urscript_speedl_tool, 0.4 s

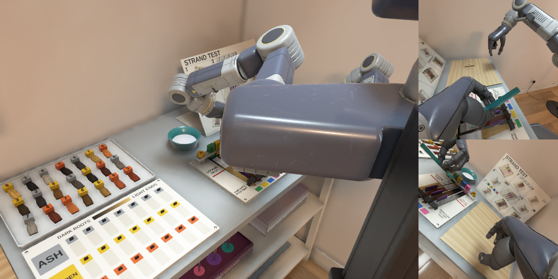R 393 546 949, 0 100 -1, -81 0 59, 21, tips 15 22 125, 15 72 126, 6 43 74, -10 40 66, -21 39 59. L 118 553 840, 47 77 -43, -69 2 -72, 9, tips 15 -33 124, 24 -56 126, 6 -57 125, -11 -43 56, -22 -42 51. Base. Camera 692, 2 56 83, 100 -3 0

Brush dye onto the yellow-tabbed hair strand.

speedl(in_tool([0.000, 0.001, 0.000, 0.00, 0.00, 0.00]), a=5) # right
rq_move(200) # right
set_thumb([0.000, 0.000, 0.000]) # right
set_index([0.000, 0.000, 0.000]) # right
set_middle([0.000, 0.000, 0.000]) # right
set_ring([0.000, 0.000, 0.000]) # right
set_little([0.000, 0.000, 0.000]) # right
speedl(in_tool([-0.154, 0.018, -0.196, 0.13, -0.12, -0.16]), a=5) # left
rq_move(255) # left
set_thumb([0.000, 0.000, 0.000]) # left
set_index([0.000, 0.000, 0.000]) # left
set_middle([0.000, 0.000, 0.000]) # left
set_ring([0.000, 0.000, 0.000]) # left
set_little([0.000, 0.000, 0.000]) # left
set_base([0.000, 0.000, 0.000])
